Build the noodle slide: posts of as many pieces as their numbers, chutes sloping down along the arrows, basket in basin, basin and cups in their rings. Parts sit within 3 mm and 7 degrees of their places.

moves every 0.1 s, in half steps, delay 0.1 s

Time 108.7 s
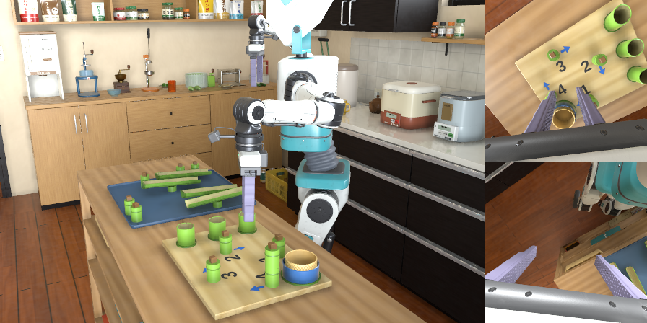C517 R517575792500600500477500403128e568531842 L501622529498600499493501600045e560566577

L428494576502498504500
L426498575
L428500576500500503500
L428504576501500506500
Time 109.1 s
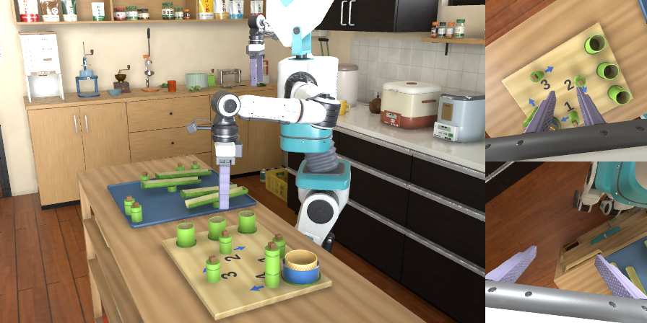C517 R517575792500600500477500403128e568532842 L485621545496600499492501600045e556566576

L429506575e464502499
L429506575500498503500e457500498
L428508576500498503500e453496500
L429510577502500504500e449496503
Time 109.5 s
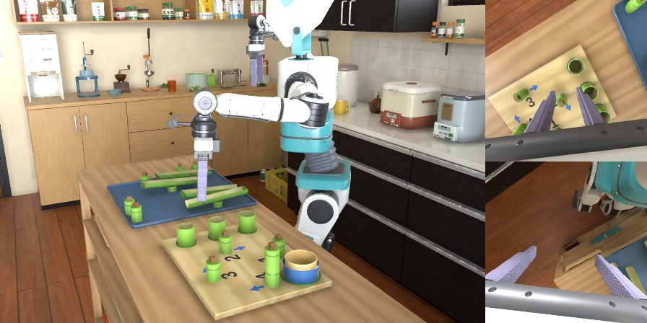C517 R517575792500600500477500403128e568532842 L467623564493600499491501600045e546565576

L429510575501500506497
L429512575
L429514575500500503500
L429514575500498503500
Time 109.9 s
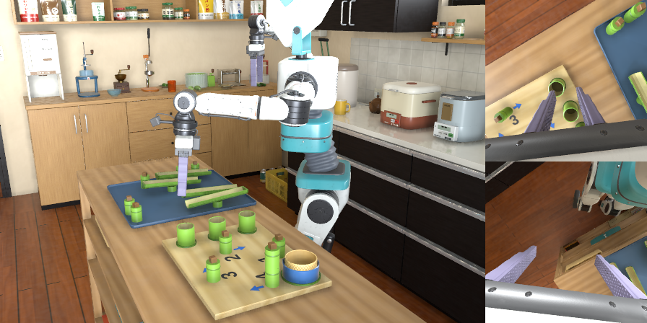C517 R517575792500600500477500403128e568531842 L453625579491600499491500600042e536564577

L429516575499498504500
L430518573499500504500
L430518573
L429518575500500503500
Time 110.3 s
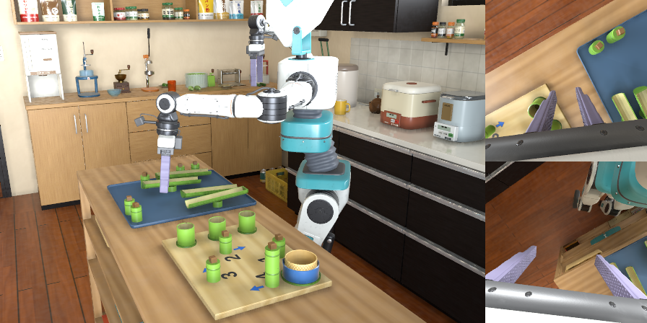C517 R517575792500600500477500403128e568531842 L437629595489599498490500600042e521563581

L429520575501498506500
Re500500500 L430522573e434496541
L431522571499500504500
L430524573499500504500
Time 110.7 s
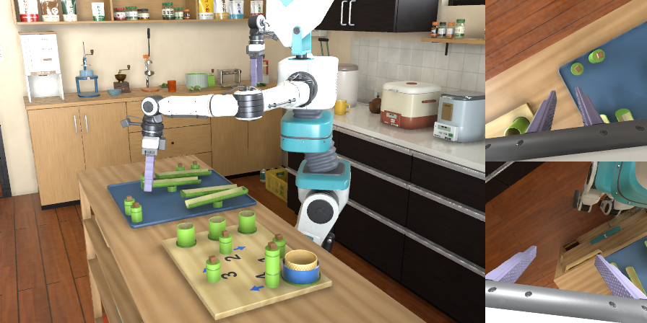C517 R517575792500600500477500403128e568531842 L420634614486599498489500599042e501562592

L431530571499498504500
L432532570
L439536564499500504500
L455536549
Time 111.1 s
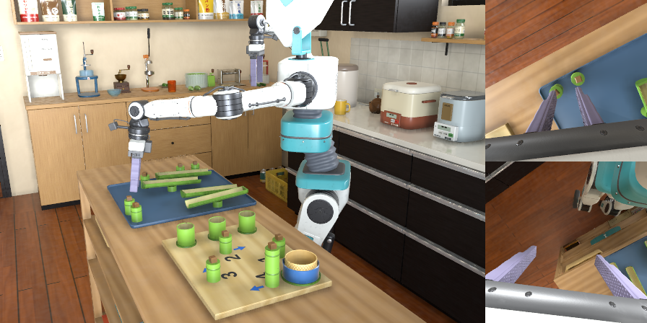C517 R517575792500600500477500403128e568531842 L407640628485599498488500599042e489564603

L471534531
L485520514500500503500
hold
hold
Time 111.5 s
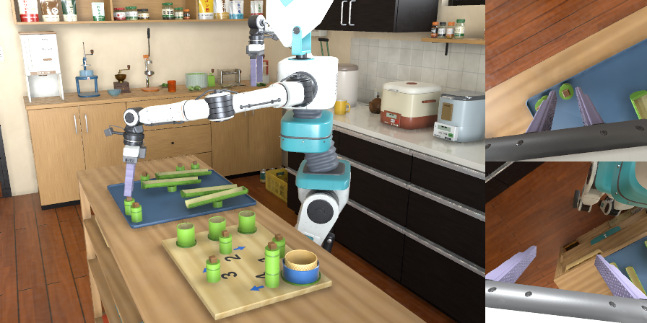C517 R517575792500600500477500403128e568531842 L401646634483599498489500599042e483568612

hold
hold
L498540499
L498574499
